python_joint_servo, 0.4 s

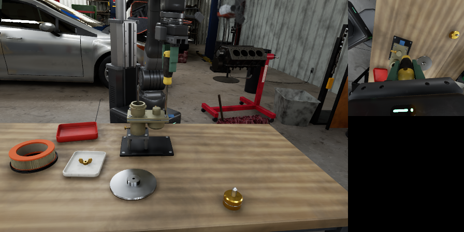R joints 31 17 74 0 90 -101, 399 -284 295, 0 0 -100, 94 -35 0, 32. Torso joints 385. Base. Camera 863 -846 439, -56 73 -39, 77 63 7
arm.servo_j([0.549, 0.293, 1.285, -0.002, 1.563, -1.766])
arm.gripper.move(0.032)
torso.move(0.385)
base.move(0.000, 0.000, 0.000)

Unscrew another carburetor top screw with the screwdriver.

arm.servo_j([0.553, 0.300, 1.277, 0.001, 1.566, -0.841])
arm.gripper.move(0.022)
